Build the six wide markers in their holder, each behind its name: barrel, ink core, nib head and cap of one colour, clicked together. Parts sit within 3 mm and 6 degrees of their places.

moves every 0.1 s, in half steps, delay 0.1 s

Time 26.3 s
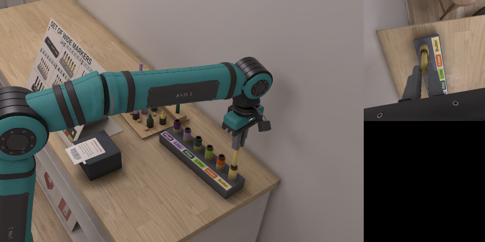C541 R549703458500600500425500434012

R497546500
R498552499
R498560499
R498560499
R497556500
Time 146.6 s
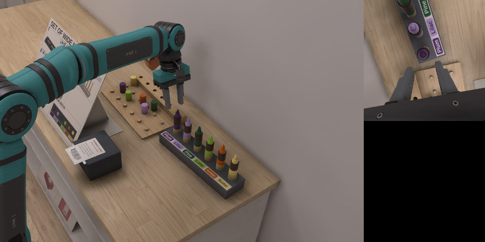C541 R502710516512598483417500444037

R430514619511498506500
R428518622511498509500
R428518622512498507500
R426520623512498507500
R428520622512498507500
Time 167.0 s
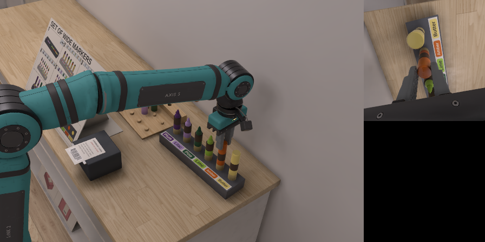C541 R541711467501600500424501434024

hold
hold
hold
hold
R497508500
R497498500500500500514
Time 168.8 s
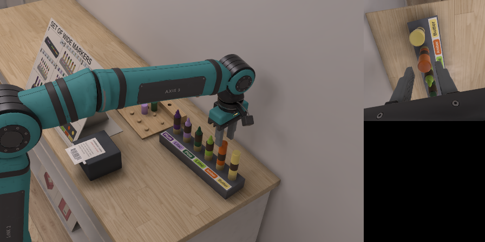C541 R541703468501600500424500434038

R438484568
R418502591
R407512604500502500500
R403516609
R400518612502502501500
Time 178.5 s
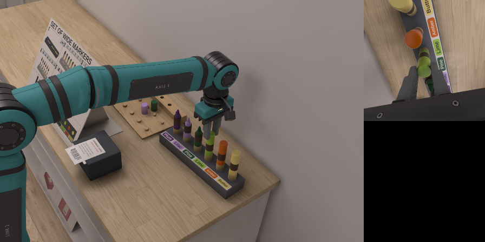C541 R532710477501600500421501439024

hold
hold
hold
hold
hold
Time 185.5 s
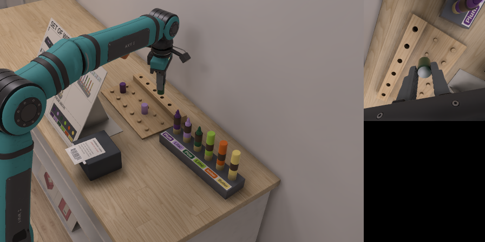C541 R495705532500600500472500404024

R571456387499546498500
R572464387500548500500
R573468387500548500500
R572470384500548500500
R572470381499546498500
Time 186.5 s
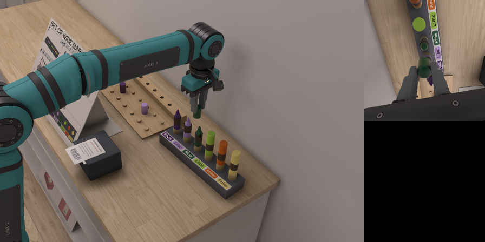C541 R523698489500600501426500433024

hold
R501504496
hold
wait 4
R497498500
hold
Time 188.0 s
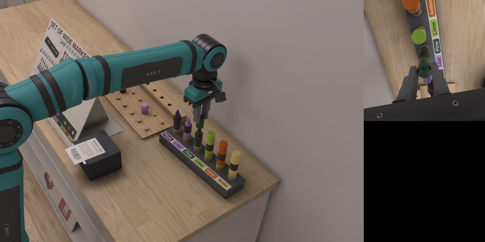C541 R524705487500600500426500433024

R499526499
R499524499
R499524499
R499522499
R499522499
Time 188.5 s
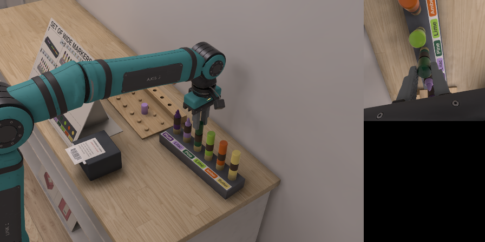C541 R524710487500600500426500433024

R499520499
R499526499
R499526499
hold
hold
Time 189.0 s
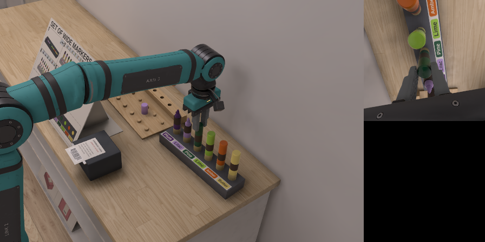C541 R524711487501600500426501433024

hold
hold
hold
R499508499
R499498499499500501514
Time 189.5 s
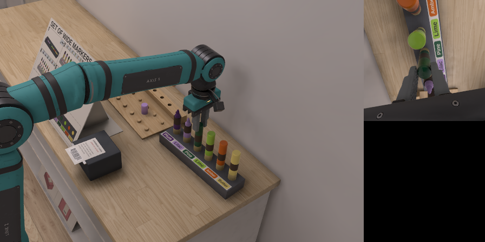C541 R524711487501600500426501433024

R499496499
hold
R496488499
hold
hold
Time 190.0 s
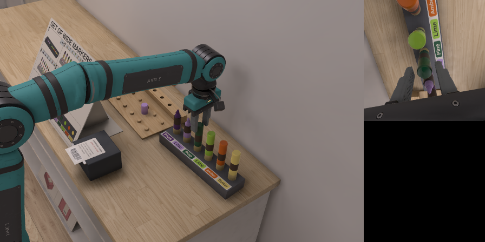C541 R524711487500600500426500433038

hold
R499468499
R497442500
R488424510
R473430527
R450458555500502500500
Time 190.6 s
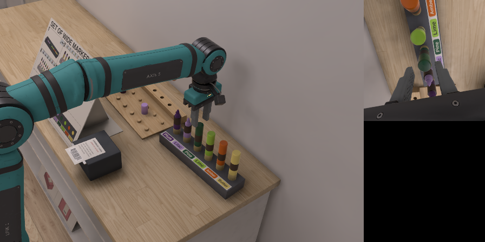C541 R523703488500600500426500433038

R429486579
R414512595500504500500
R408528603500504500500
R405538603501506501500
R406544604
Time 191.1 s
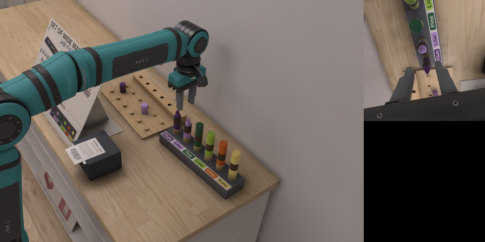C541 R509702505500600499425500434038

R405544603502504501500
R406544604503504500500
R408546603503504500500
R410554599502504501500
R415568594
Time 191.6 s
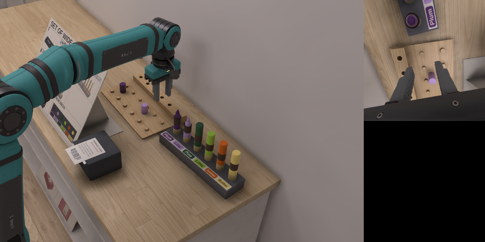C541 R490711526500600500422500437038

R425578583
R444580560
R463572537
R482550516
hold
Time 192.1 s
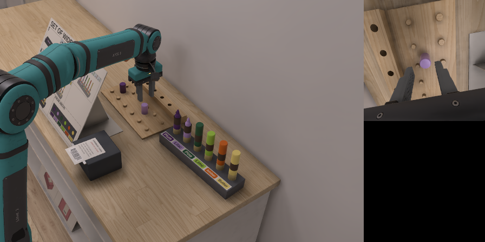C541 R478727540500600499422499438038

hold
R500500497
hold
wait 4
R501496496
hold
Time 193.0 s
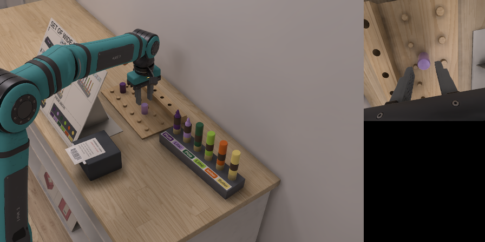C541 R477729540500600500422500437038

hold
hold
hold
R500512497
R501526498501502498500
R501534498
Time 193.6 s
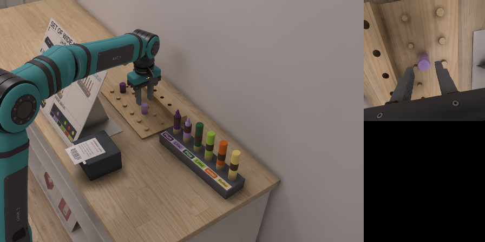C541 R478730540500600500422500438038

R501530498
R500518497500500500500
hold
hold
R500498497500500500462
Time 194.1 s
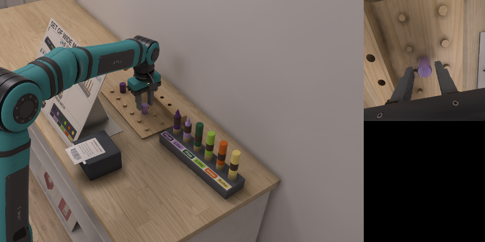C541 R478735540500600500421500438038

hold
hold
hold
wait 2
R500468497
R502438494
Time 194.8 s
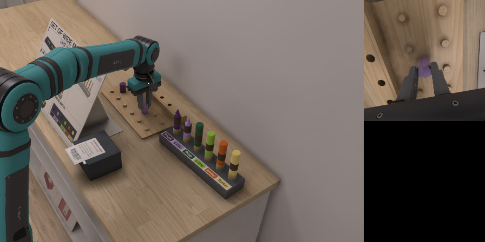C541 R478734540500600500421500438024

R510402485
R521382473
R537378456
R551386438
R566406422
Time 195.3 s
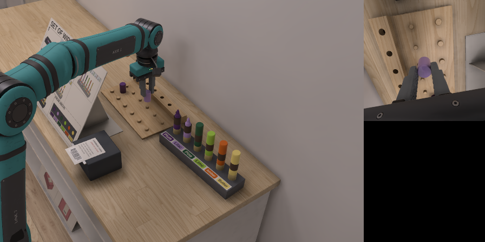C541 R483713535500600500421500438024

R575424411
R584436403
R587448398
R589452397
R589458397
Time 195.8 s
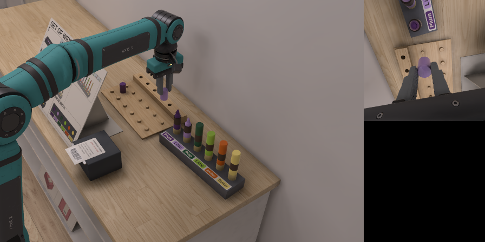C541 R499701516500600501422500438024

R587466398
R582480402498498499500
R566502422
R545520446
R524522470
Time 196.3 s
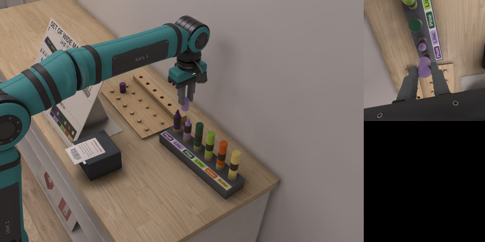C541 R514698499500600500422500437024

hold
hold
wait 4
R497498500
hold
hold
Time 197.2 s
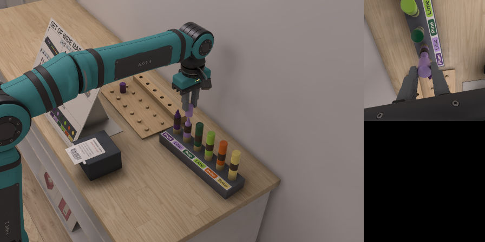C541 R516700497500600500422500437024

hold
hold
R498512499
R500526497
R500534497
R500534497
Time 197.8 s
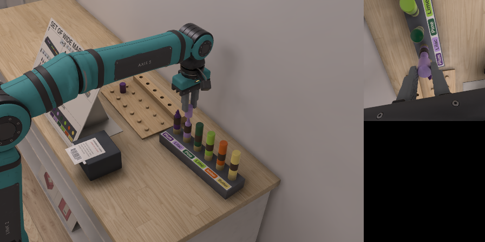C541 R516702497500600500422500437024

R498530499
R498526499
R498524499
R498522499
R498520499
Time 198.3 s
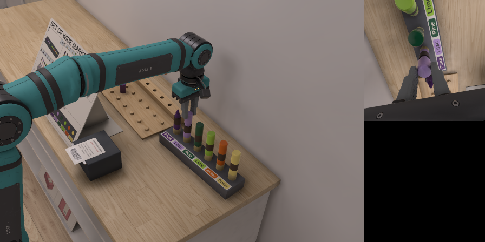C541 R516709497500600500422500437024

R498520499
R498522499
R498528499
hold
hold
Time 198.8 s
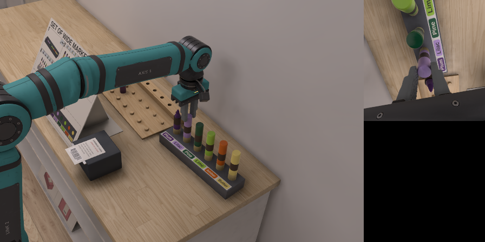C541 R515710497501600500422501437024

hold
hold
hold
R498510499
R498498499499500502514
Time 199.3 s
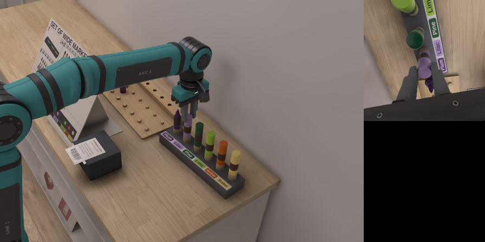C541 R516711497501600500422501438024

R498496499
hold
hold
hold
hold
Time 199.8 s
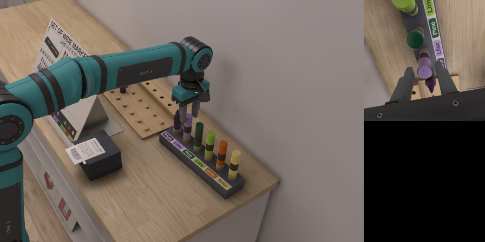C541 R516711497500600500422500438038

hold
R498470499
R497444500
R487426513
R475432528
R452456557
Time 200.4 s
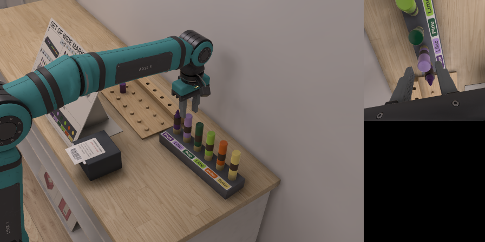C541 R515703498500600500422500437038

R432482581
R416504599
R411520605500502500500
R408530605
R408534606
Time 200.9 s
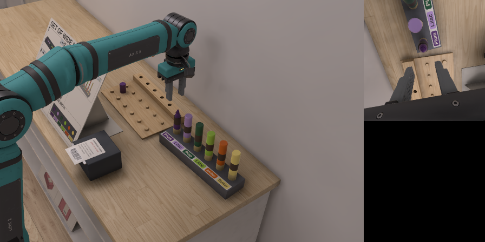C541 R501701515500600499422500438038

R408536606503502500500
R410538607
R411538606
R410538605
R411538605502502501500
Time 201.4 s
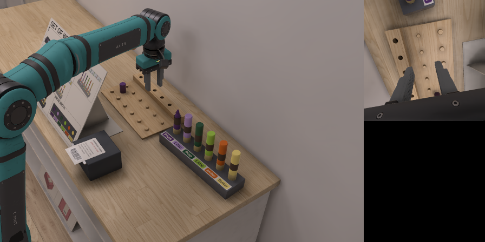C541 R483709537501600500421500439038

R411538605
R412540604
R414544603
R415550598
R420556592
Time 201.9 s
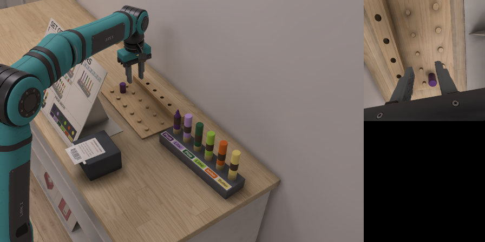C541 R465718559500600500420500440038

R437560573
R457556550
R476540525
hold
R494504501
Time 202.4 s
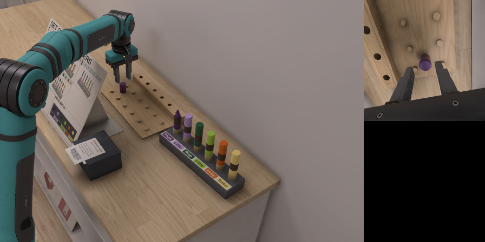C541 R455729571500600500420500440038

R498498499
hold
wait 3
R501496496
hold
hold
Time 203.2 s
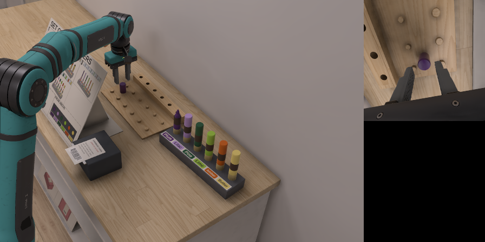C541 R455729571500600500420500439038

hold
hold
R501510498
R501524498
R501532498
R500530497
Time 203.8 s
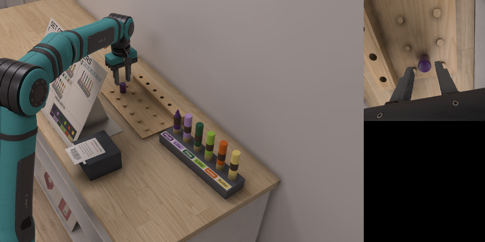C541 R455732571500600500420500439038

R500518497
hold
hold
R500498497500500500462
hold
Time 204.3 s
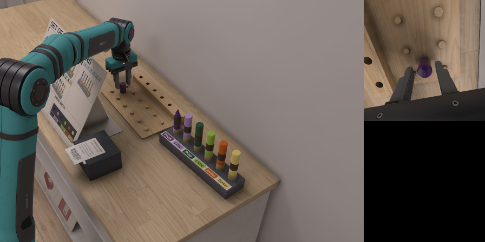C541 R455735571500600500420500439029

hold
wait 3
R502466494
R507436488
R524406468
R541396446
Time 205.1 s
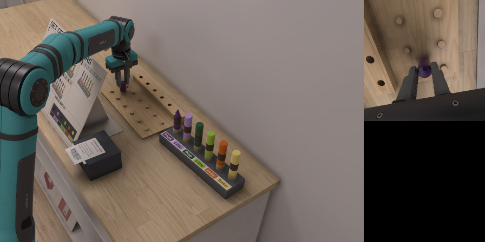C541 R455730570500600500420500439024

R562402422
R574418406
R584434396
R589448389498498499500
R590454388
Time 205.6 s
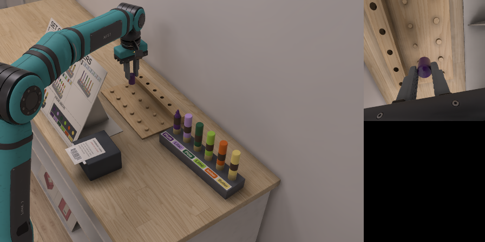C541 R469713554500600500420500439024

R590458385
R591456386500498500500
R591456386
R591458386500498500500
R590460385498498499500
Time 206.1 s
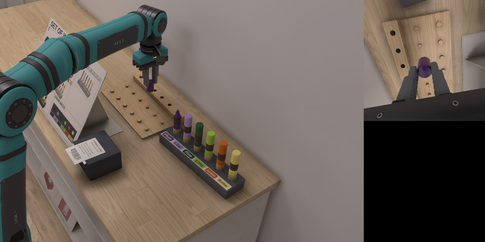C541 R487705532499600501421500438024

R590462385
R587468390498498499500
R575482406
R559496427
R535502453
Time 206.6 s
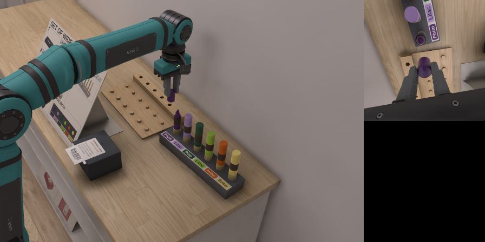C541 R504699511500600500422500437024

hold
R503500493
hold
hold
hold
hold
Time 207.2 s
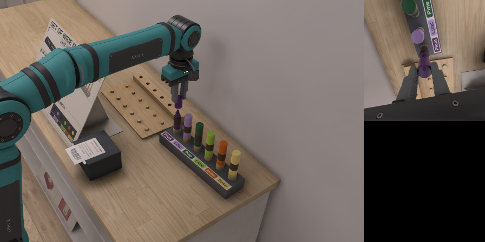C541 R507700507500600500422500437024

R498498499
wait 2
R498512499
R497526500
R497534500
R498536499
R498530499
R500526497
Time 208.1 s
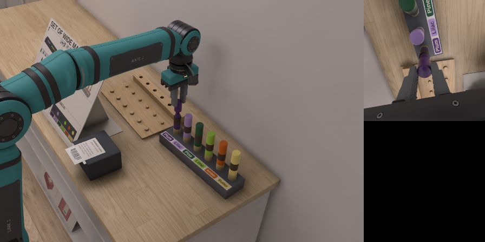C541 R507705507500600500422500437024

R498524499
R498524499
R498522499
R498520499
R500520497
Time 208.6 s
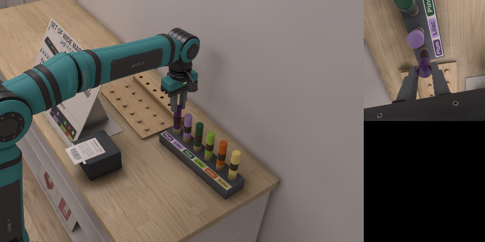C541 R507710507500600500422500437024

R498526499
R498528499
hold
hold
hold
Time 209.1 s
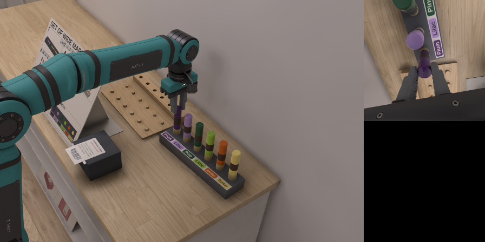C541 R507711507500600500422500437024

R498522499
hold
R498516499
R498504499
R498498499500500500514
R498496499
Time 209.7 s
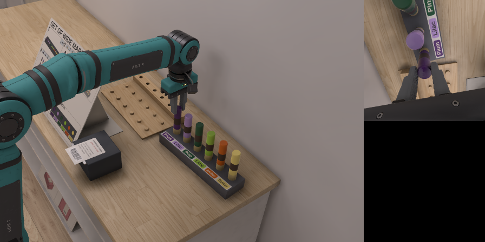C541 R507711507500600500422500437028

hold
hold
hold
hold
R498470499
R500440497
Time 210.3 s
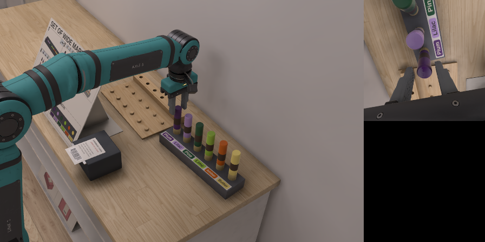C541 R507711507500600500422500437038

R506404489
R513384477
R531384455
R544394436
R558410416
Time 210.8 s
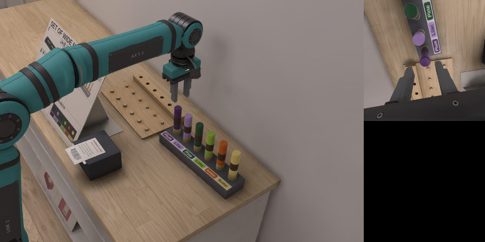C541 R510692503500600500422500437038

R564422405
R568428400
R569430399
R569432399
R569432399
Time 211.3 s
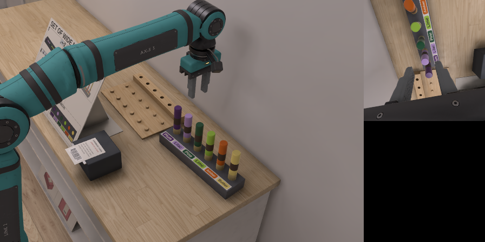C541 R523677485500600501422500437038

R569432399
R568434403
R558444416
R544456433
R525472459
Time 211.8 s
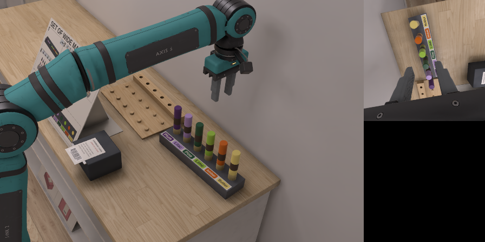C541 R537664466500600501422500437038

hold
hold
hold
hold
hold
